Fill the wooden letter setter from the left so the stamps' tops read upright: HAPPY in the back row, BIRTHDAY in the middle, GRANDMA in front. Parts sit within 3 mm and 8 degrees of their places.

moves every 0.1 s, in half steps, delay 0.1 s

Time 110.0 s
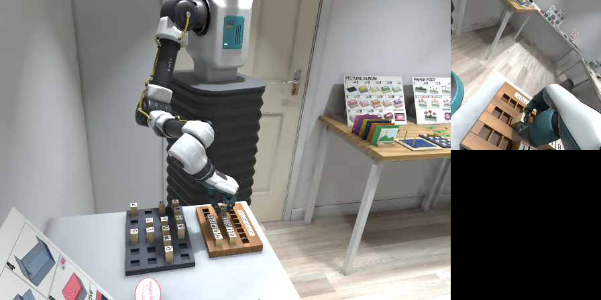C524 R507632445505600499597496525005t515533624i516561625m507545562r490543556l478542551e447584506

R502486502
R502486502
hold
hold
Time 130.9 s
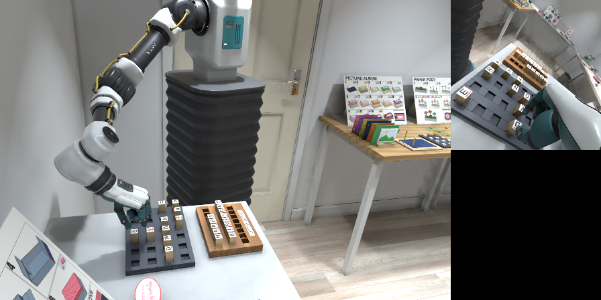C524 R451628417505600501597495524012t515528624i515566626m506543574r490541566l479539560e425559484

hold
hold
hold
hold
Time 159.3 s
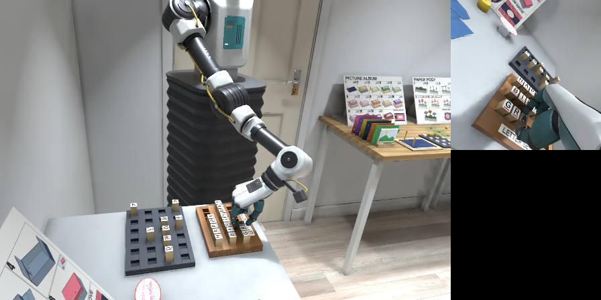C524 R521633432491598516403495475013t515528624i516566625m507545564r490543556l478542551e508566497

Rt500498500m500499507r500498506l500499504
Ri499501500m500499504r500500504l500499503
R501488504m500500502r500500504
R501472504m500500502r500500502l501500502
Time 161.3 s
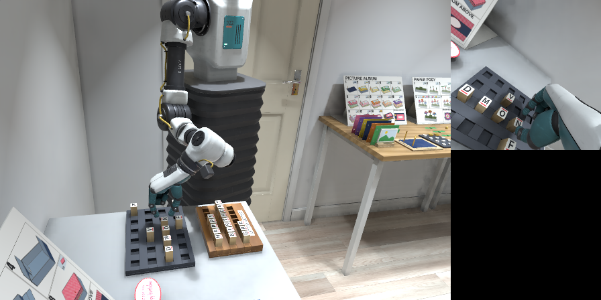C524 R467628432496600499403496475012t515528624i515566626m506543575r490540566l478539560e463588513

hold
R502510502
R503522504
R503526504
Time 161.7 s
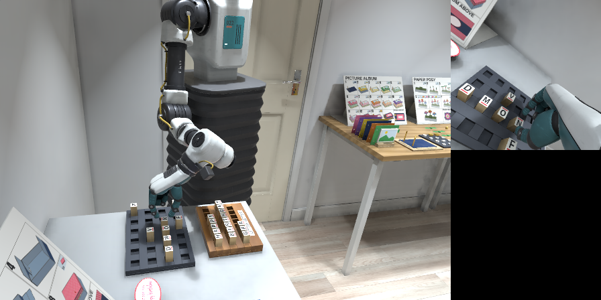C524 R467630432496600499403496475012t515528624i515566626m506543575r490540566l478539560e463588513

R502522502t500506500i500494500
R502514502
R502508502t500505500i500494500
Rt500502499i500497499
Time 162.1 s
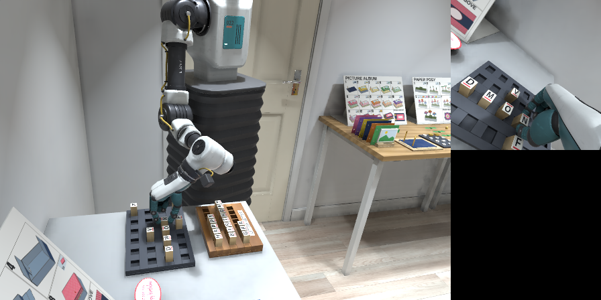C524 R467634432496600499403496475006t515532625i515562626m506543575r490540566l478539560e464588513

Rt500506498i501492497m500500498r500500499l501500499
Rt501510497i502489496m500500497r500500497l501500497
Rt501513496i502489496m500500497
Rm500500497r500500497l501500497
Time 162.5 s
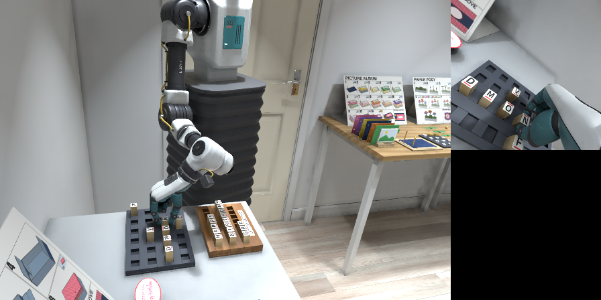C524 R467635432496600499403496475005t515532624i516560625m506543572r490540564l479539558e464588514

R500492502m500500497r500500497l501500497
R500482502m500500497r500500497
R500464502
R500444502t501511497m500500497r500500497l500500498
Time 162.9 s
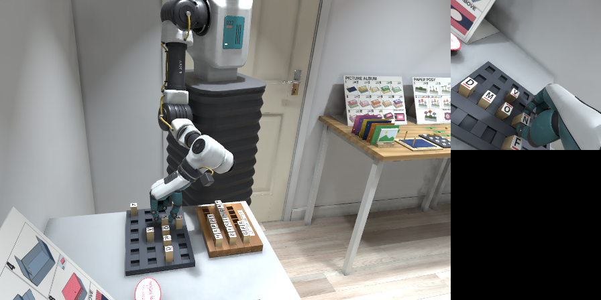C524 R467633432496600499403496475005t515533624i516560625m506544569r490540561l479539555e464588514

R506436501500492500500
R513442502500480500500m500500497r500501497l500501498
R524458505500462500500
R534480507500444500500m500500497l500501499
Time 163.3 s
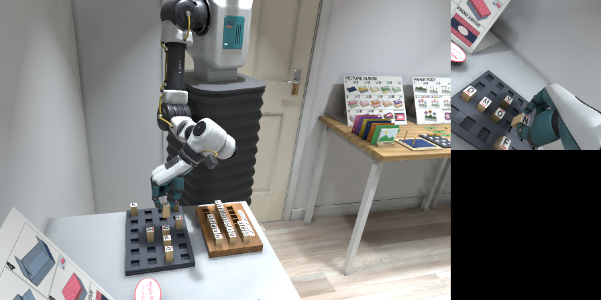C524 R469622432496600499406496466005t515532624i516560625m507544566r491540558l479540552e463588514

R540494508500432500500m500501498r499501499l500501499
R542498508500424500500
R544496507498422500500
R544498507498422500500m500501499r500502499l500501499
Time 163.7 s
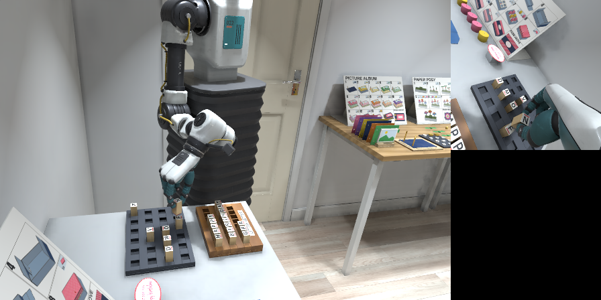C524 R477620433497600497433496426005t515532624i516560625m507545563r490541557l479541551e462590523

R546498507500422500500
R546498505500422498500
R546498505500420498500
R544498505500420498500
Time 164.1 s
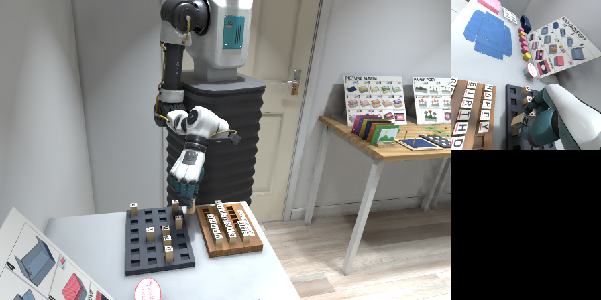C524 R486620434499600496481496402006t515532624i516560625m507546563r490543556l478542551e457590530

R546498507500420500500
R546498505500422500500
R546498507500422498500
R546498505502422498500
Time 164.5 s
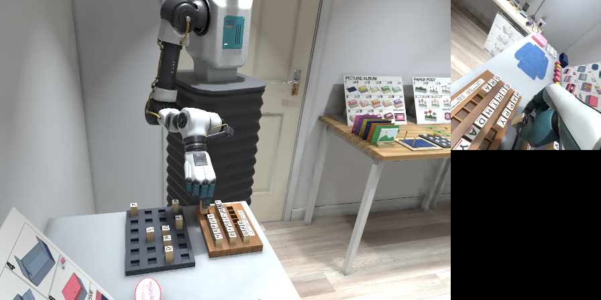C524 R495620435500600495536496407006t515532624i516560625m507546563r490543556l478542551e450589529

R546498505502422498500
R546498505502422500500
R546496505502420500500
R546496505502420500500t502512497
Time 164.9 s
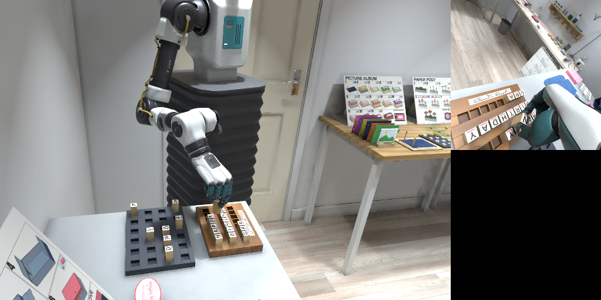C524 R504620436502600497580496440006t515532624i516560625m507546563r490543556l478542551e444587521

R546496505502420498500
R546498507502422498500
R544498505502426500500
R540496504502434500500
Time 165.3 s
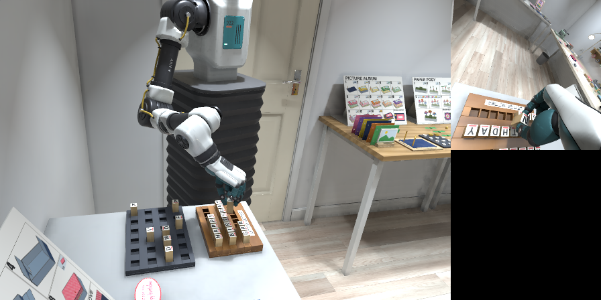C524 R513620438504600499599496491006t515533624i516561625m507546563r490543556l478542551e448585508

R529498504502450500500
R519504504502466500500
R511516504500480500500
R506526499
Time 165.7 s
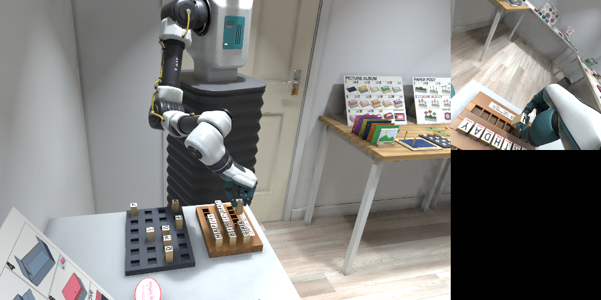C524 R518622438504600501597495523006t515533624i516561625m507546563r490543556l478542551e459582500

R502530498
R502526498
R502514498
R502504500
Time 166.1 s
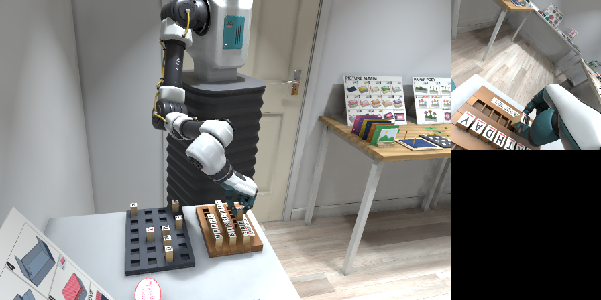C524 R519628437504600501597496525006t515533624i516561625m507546563r490543556l478542551e461582500

R502498502500500500500
hold
hold
R500498502
R500502500
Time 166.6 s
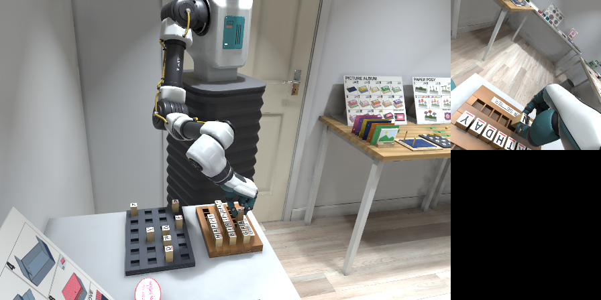C524 R519628437504600501597496525006t515533624i516561625m507546563r490543556l478542551e462582500

R498506500
R500508500
R500508502
R500506502
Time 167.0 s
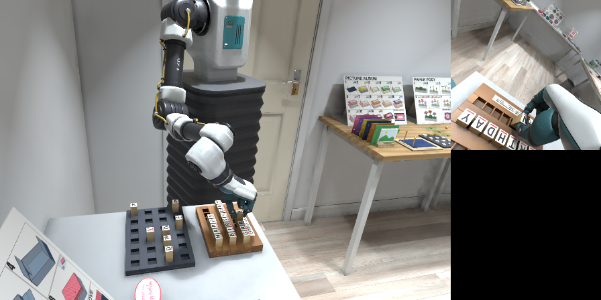C524 R519630437504600501597496525006t515533624i516561625m507546563r490543556l478542551e462582499

R500508502
R500508502
R500508502
R500508502
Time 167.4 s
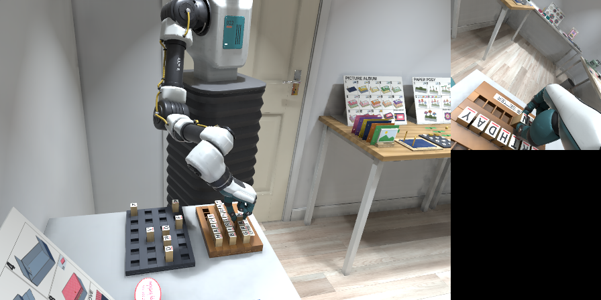C524 R519632437504600501597496525006t516533624i516561625m507546563r490543556l478542551e463582499

R500508502
R500508502
R500508502t501509497i501492498
Rt500503499i500497499
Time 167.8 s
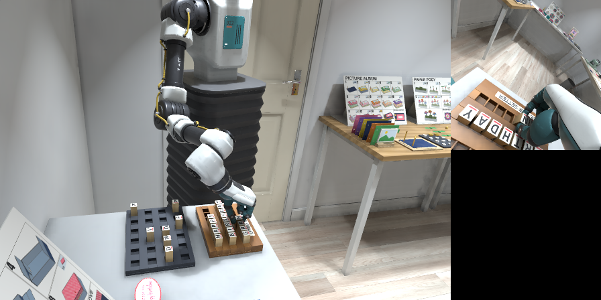C524 R519635437504600501597496525006t516533624i516561625m507546563r490543556l478542551e463582500

R502496502t500499500i500501500
R503490504t500497500i500503500
R503486504t500495500i500505500
R503488504t500493500i500506500m500498504r500498504l500498504
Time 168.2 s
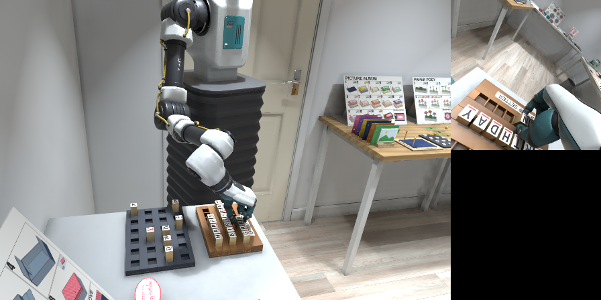C524 R519634437504600501597496525009t515530624i516563625m507546563r490543556l478542551e463582500

Rt500495500m500497505r500499504l500499503
Rt500498500m500499508r500498507l501498505
Rm500500506
Rm500501506r500499505l500500502
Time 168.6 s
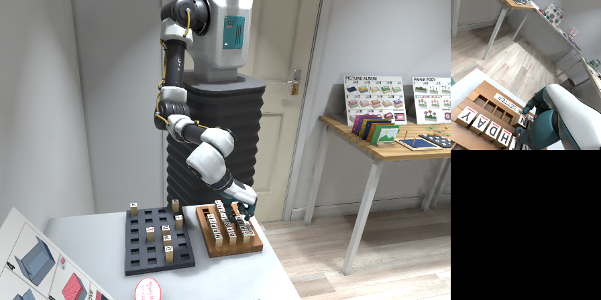C524 R519633437504600501597496525016t515526624i516569626m507543570r490541562l479540555e463582500

R500494502m500500502r500500502l500500502
R500480502i499499500m499500502r500500502l500499502
R496466499t500501500l501499503
R481460487498500500500t500505499i500495499m499500500r499500500l501500501
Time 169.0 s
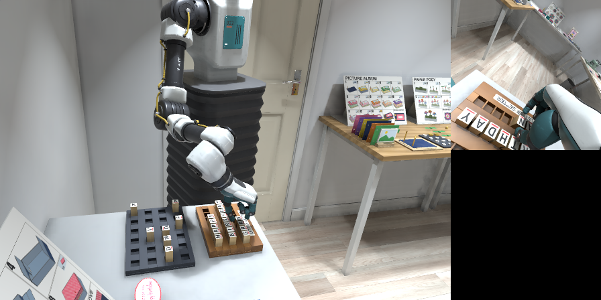C524 R519632437504600501597496525016t515525624i515569626m506543573r490540565l478539558e463582500

R462464473496500499500t500501500i500499500m500500501r500500501l500500501
R438472455493500497500t500504499i501495499m501500500r500500499
R419480441491500498500t500507498i501492498m500500498r500500497l500501498
R407488431489500498500t500501500i500498500m500501500r500500499l501500500
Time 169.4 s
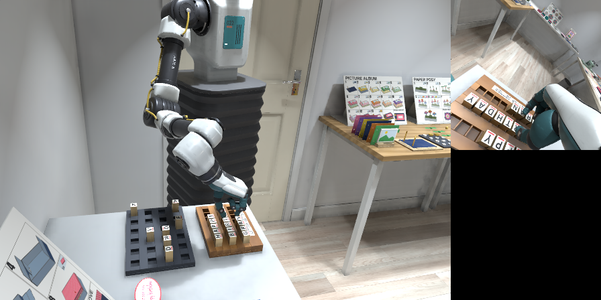C524 R510625430505600497597496525010t515529624i516565625m506543574r490540566l478539559e456580496

R404494430489500496500t500503500i500497500m500500499r500500499l501500499
R402496430489502498500t500498501i499502501m500500502r500500502l500500501
R404498430489502498500t500497501i499503501l500500501
R412502438489500498500
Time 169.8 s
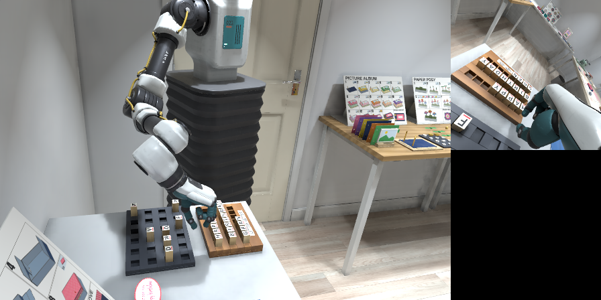C524 R490624414507599490597496525007t515531624i516562625m506543574r490540565l479539559e443572487

R424508446489500498500
R445516462
R467518476496500499500
R486510491
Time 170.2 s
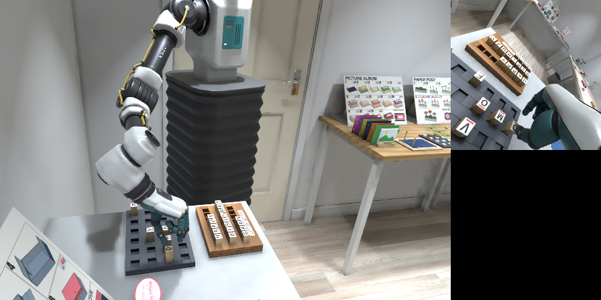C524 R476627404509599485597495525011t515529624i515565626m506543574r490540566l479539559e441564479

hold
R501496504
hold
hold
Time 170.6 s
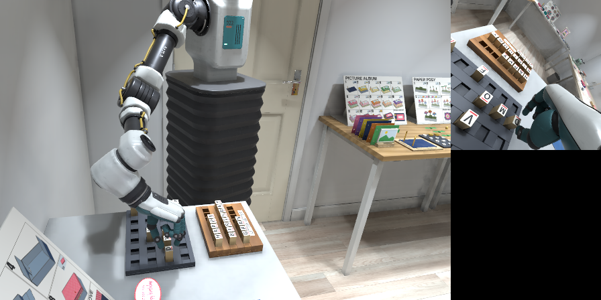C524 R475629403509598484597495525011t515529624i515565626m506543574r490540566l479539559e443563478

hold
R501508504
R501520504
R501526504
R501520504t500505500i501494500
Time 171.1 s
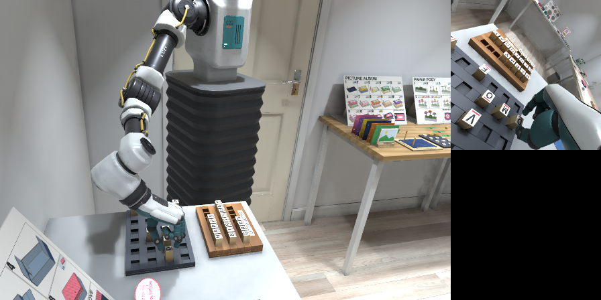C524 R475631403509598484597495525011t515529624i515565626m506543574r490540566l479539559e444563478

R501514504
R503506504t500505500i501493500
Rt500502500i500496499
R501498504t501506498i501492497m500500498r500500499l500500499
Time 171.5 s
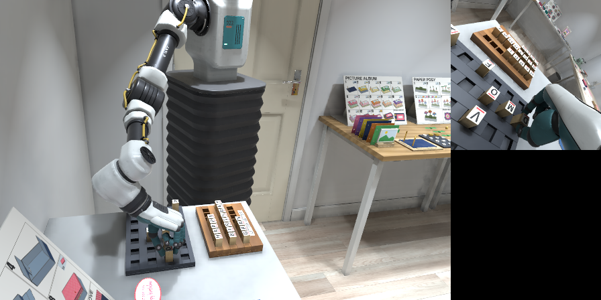C524 R475635403509598484597495525006t515531625i516562626m506543574r490540566l479539559e447563476

Rt501511497i501489496m500500497r500500497l501500497
Rt501513496m500500497
Rt501513496i502489496m500500497r500500497l501501497
Rm500500497r500500497
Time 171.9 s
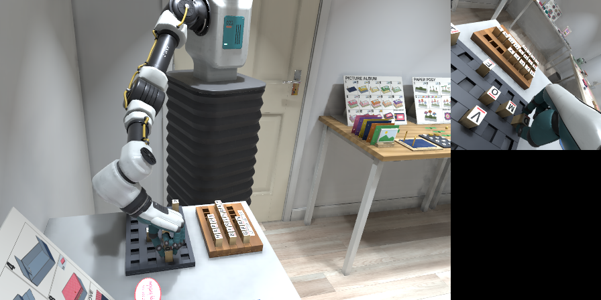C524 R475635403509598484597495525005t515532624i516559625m506544572r490540564l479539557e447563476

Rm500500497l500500498
R501494504m500500497r500500497l500500498
hold
Rm500500497r500501497l500501498
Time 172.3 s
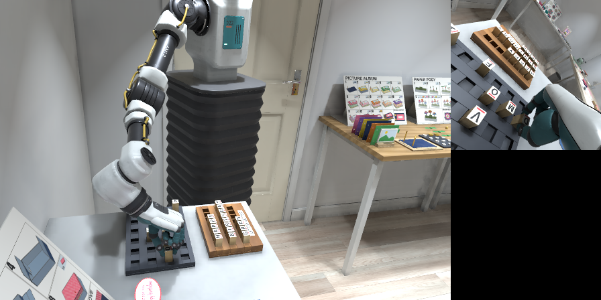C524 R475635403509598484597495525003t515533624i516559625m506544568r490540560l479540554e447563476

hold
Rm500500497r500501498l500501498
hold
R501490504
R501480504m500501498r499501499l500501499
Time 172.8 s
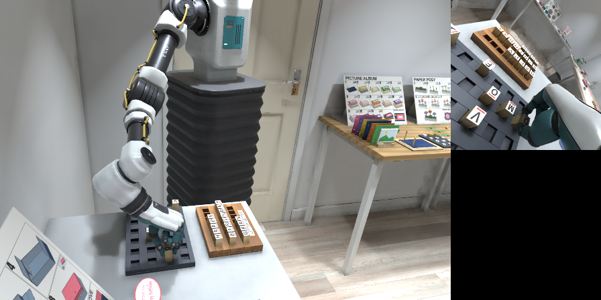C524 R475635403509598484597495525003t515534624i516559625m507544565r490541557l478541552e447563476

R499464504
R501444504
R511434512i501490497r500502499
R526438527
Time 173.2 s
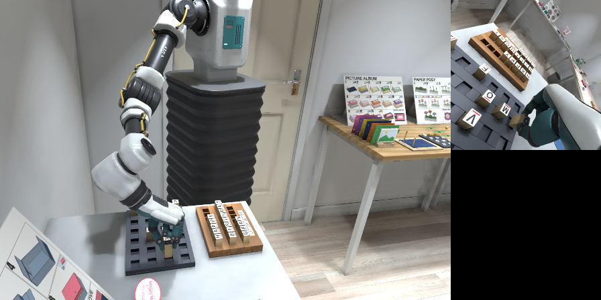C524 R475629403509598484597495525003t515534624i516559625m507545562r490542556l478542551e442563478

R549458549500500500500
R571478569
R588494584
R596498591
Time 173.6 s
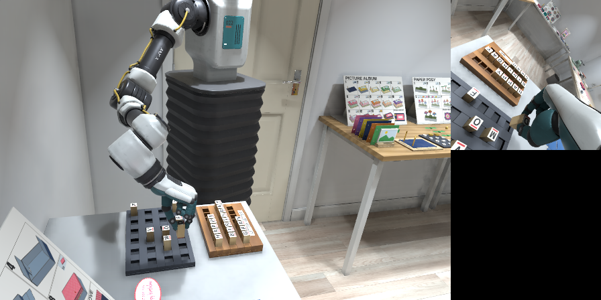C524 R483620411508598484597496525003t515534624i516559625m507545562r490543555l478542550e435567486

R598498592
R599496594
R591496586
R581496576
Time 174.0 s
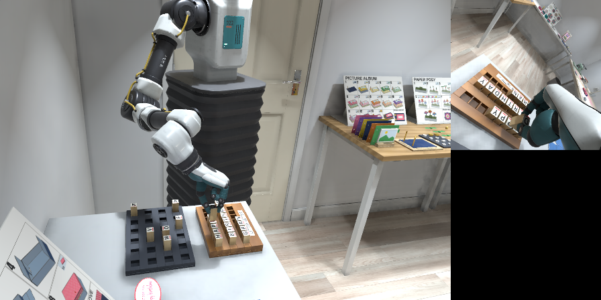C524 R503620430508598484597496525003t515534624i516559625m507545562r490543555l478542550e440578499

R563502559
R543508540
R523518522
R510528508
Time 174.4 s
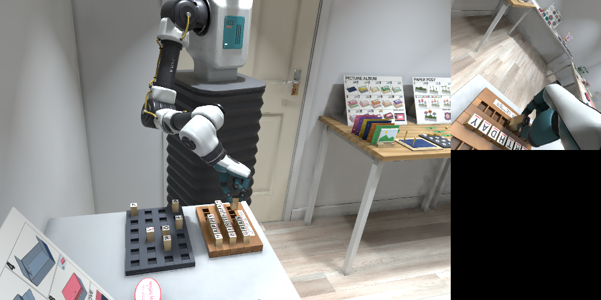C524 R516621443509598484597496525003t515534624i516559625m507545562r490543555l478542550e452586510

R504532499
R503524495
R503514495
hold
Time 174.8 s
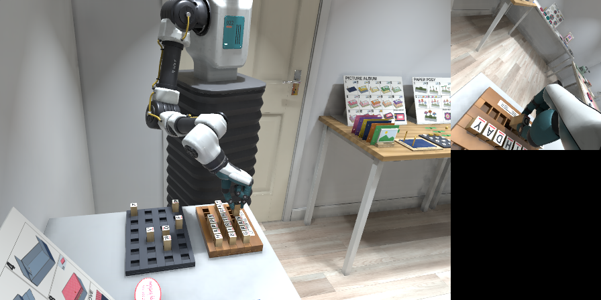C524 R517627443509598484597496525003t515534624i516559625m507545562r490543555l478542550e454586511

hold
hold
hold
R500498502
R502500500
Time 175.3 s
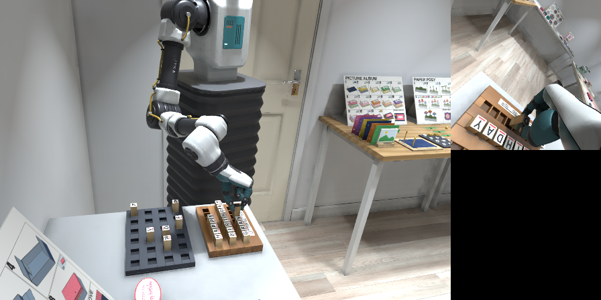C524 R517628443509598484597496525003t515534624i516559625m507545562r490543555l478542550e455586511

hold
Rt503510497
R500496502
hold
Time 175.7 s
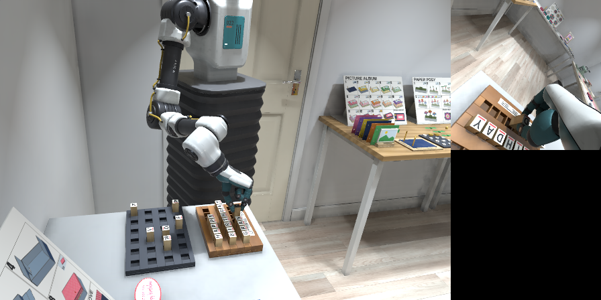C524 R517628442509598484597496525003t516534624i516559625m507545562r490543555l478542550e455586511

hold
R502500502500498500500
R502504502500496500500t500511497
R503508504500496500500
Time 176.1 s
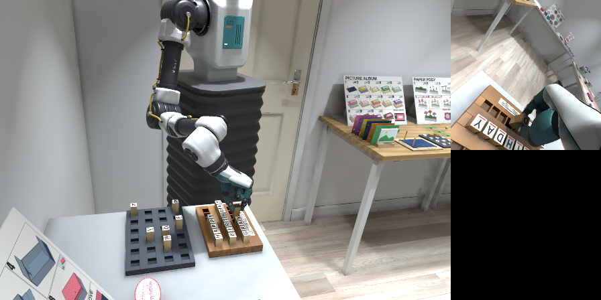C524 R517628442509598484596496526004t517533624i516559625m507545562r490543555l478542550e455586511

R502508502
R502508502498498500500
R502508502
R500508502
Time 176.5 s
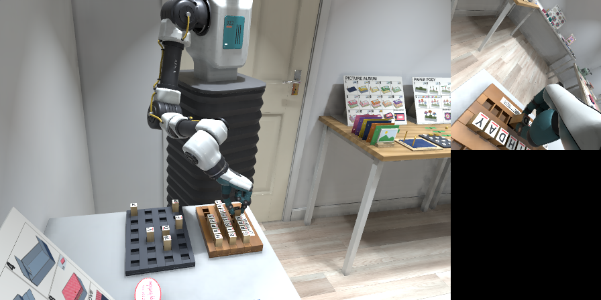C524 R518631442509598484596496528005t516532624i516560626m507545562r490543555l478542550e456586511

R500508502
R500508502
R502508502
R502508502
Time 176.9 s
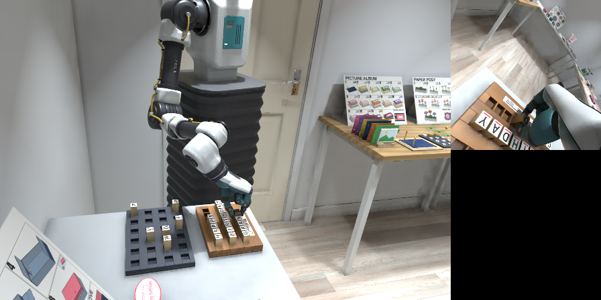C524 R517633442509598484596496528005t516532624i515560626m507545562r490543555l478542550e456587511

R502508502
Rt500506498i501494498
Rt501500500i500500501
R502494502t500498500i500502500
